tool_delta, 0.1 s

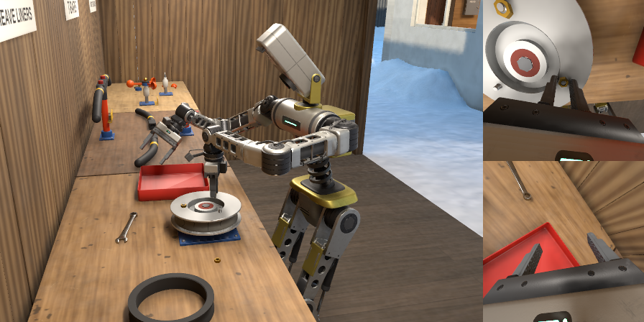R -349 583 1723, -60 71 -37, -80 -54 26, 88. L -94 644 1491, 0 100 0, 12 0 99, 25. Base. Camera 753, 0 33 94, 100 0 0

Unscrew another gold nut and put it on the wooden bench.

L500500500500500499483 B500500500
